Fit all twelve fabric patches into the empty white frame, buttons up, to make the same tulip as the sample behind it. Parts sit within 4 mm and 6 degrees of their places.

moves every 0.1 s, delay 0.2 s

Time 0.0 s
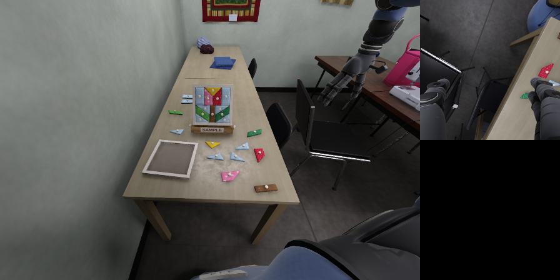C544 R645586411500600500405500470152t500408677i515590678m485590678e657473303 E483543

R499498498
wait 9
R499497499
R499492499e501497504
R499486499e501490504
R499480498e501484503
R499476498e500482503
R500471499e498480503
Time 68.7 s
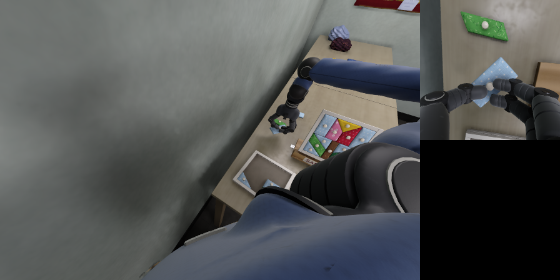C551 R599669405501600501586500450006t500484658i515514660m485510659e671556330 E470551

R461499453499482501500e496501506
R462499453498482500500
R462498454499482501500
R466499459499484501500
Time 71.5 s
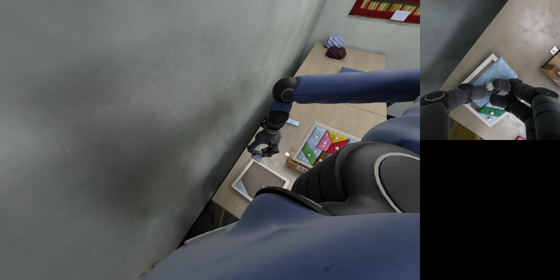C551 R564667363500600500600500506006t500484658i515514660m485510659e665554341 E470551

R500480499e502483496
R499480499e502484496
R499482498e502485496
R500483498e502485497
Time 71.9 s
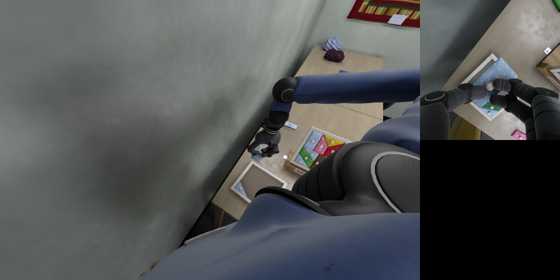C551 R564666363500600500600500506006t500484658i515514660m485510659e665554341 E470551

R500484499e502484497
R500482499e502484497
R499482499e502484496
R499482498e502484496
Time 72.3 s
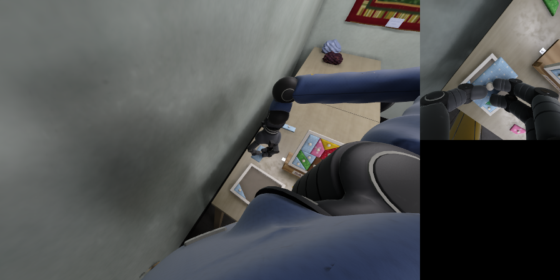C551 R564667363500600500600500506006t500484658i515514660m485510659e665554341 E470551

R499483498e502484497
R500485498e502484497
R500489498e501485498
R499494499
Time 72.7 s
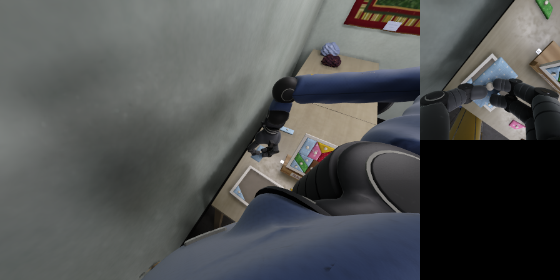C551 R564666363500600500600500506006t500484658i515514660m485510659e665553341 E470551

hold
hold
hold
hold
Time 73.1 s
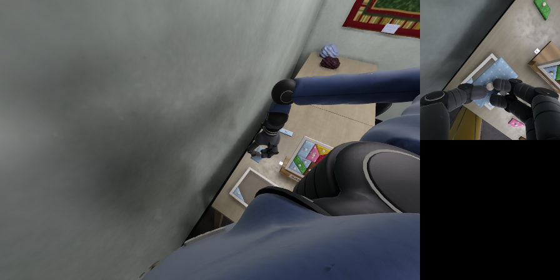C551 R564668363500600500600500506006t500484658i515514660m485510659e665554342 E470551

R499503497
R499509497
R498518496
R498528495
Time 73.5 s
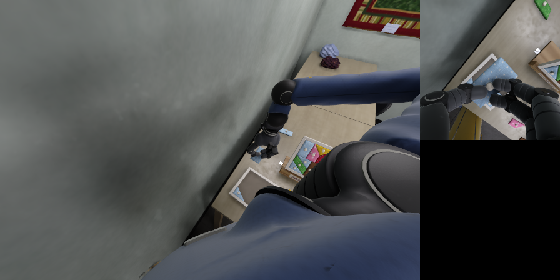C551 R564670362500600500600500506006t500484658i515514660m485510659e664554342 E470551

R498539493
R497545492501500500500
R497549491
R497550491
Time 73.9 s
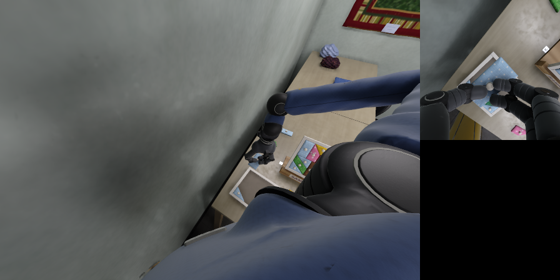C551 R563685361500600499600500506006t500484658i515514660m485510659e661556346 E470551

R498550492e486512515
R499547494e485512515
R499541496
R499533497
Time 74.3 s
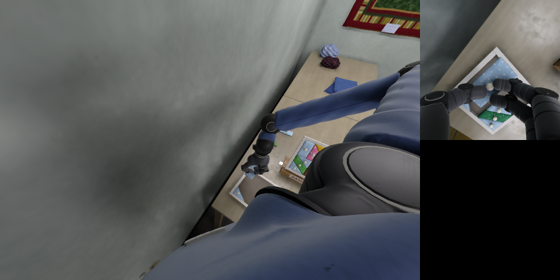C551 R562708358501600500600499506006t500484658i515514660m485510659e654561356 E470551

R500521498
R500512498
R500505499
R500500499
